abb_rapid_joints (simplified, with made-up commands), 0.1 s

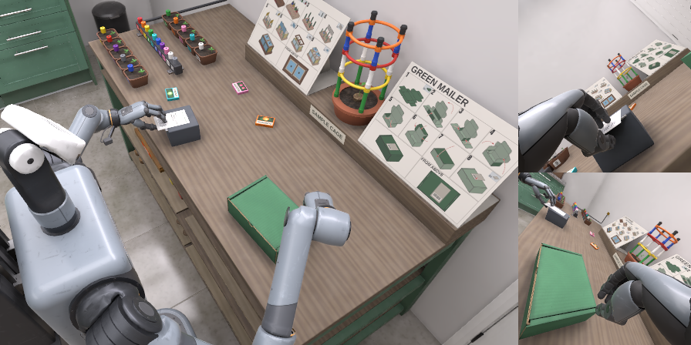R joints 31 35 -15 115 64 -81 -11, 575 -100 959, 9 16 -98, 53 83 18, 8, tips 16 35 124, 25 59 125, 6 59 124, -13 40 67. L joints -27 19 51 117 100 -55 -57, 392 540 878, 70 -11 -70, -70 10 -71, 22, tips 17 -28 124, 25 -67 125, 6 -67 125, -13 -40 66. Torso joints 589. Base. Camera 144 -531 1819, 35 56 -75, 86 -51 2
T_ROB_R: MoveAbsJ [31.4,35.0,-14.6,115.2,63.9,-80.9,-10.8], v10, fine, tool0;
T_ROB_R: g_MoveTo 8.0;
T_ROB_R: Set_thumb [16.5,34.8,123.8];
T_ROB_R: Set_index [24.6,59.2,124.5];
T_ROB_R: Set_middle [5.6,59.3,124.4];
T_ROB_R: Set_ring [-13.1,40.1,66.9];
T_ROB_L: MoveAbsJ [-27.2,19.5,50.7,117.0,99.6,-54.9,-57.0], v10, fine, tool0;
T_ROB_L: g_MoveTo 22.1;
T_ROB_L: Set_thumb [16.8,-28.0,123.9];
T_ROB_L: Set_index [25.3,-66.6,124.8];
T_ROB_L: Set_middle [5.6,-66.7,124.8];
T_ROB_L: Set_ring [-13.1,-40.2,66.4];
Set_torso [588.8];
Set_base [0.0,0.0,0.0];

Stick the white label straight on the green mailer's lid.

T_ROB_R: g_MoveTo 8.4;
T_ROB_R: Set_thumb [16.6,34.5,123.9];
T_ROB_R: Set_index [24.2,58.7,124.8];
T_ROB_R: Set_middle [5.6,59.3,124.3];
T_ROB_R: Set_ring [-13.2,40.1,67.0];
T_ROB_L: MoveAbsJ [-27.3,19.5,50.8,117.1,99.7,-55.1,-57.0], v20, fine, tool0;
T_ROB_L: g_MoveTo 11.6;
T_ROB_L: Set_thumb [16.8,-34.0,123.9];
T_ROB_L: Set_index [24.3,-60.6,124.8];
T_ROB_L: Set_middle [5.6,-60.7,124.8];
T_ROB_L: Set_ring [-13.1,-40.2,66.3];
